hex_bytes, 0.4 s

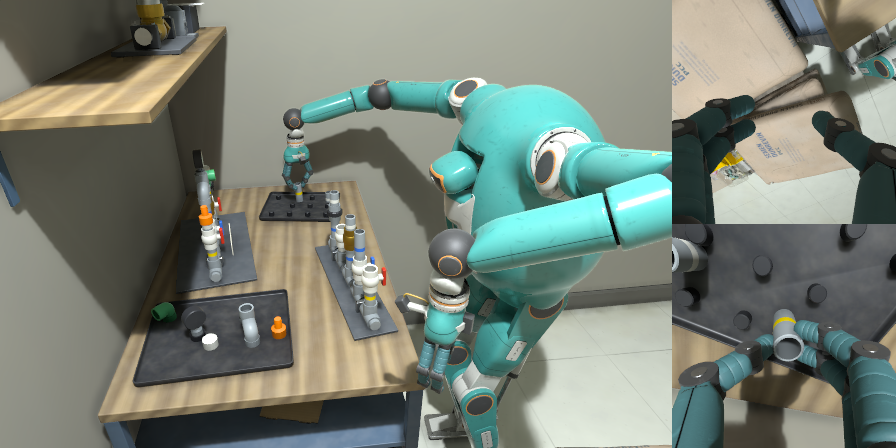R -150 674 1492, 0 100 0, -91 0 -40, 14, tips 0 -15 144, 12 16 146, -12 16 146. L 160 602 562, 0 100 1, 51 -1 86, 48, tips 0 33 145, 12 -32 146, -12 -32 147. Base. Camera 745, -1 49 87, 100 3 0

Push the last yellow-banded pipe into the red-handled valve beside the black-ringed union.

84D7CE54E800800800FED8008008008008008008008008008008008008008008009ED800800800800800800800800800800800800
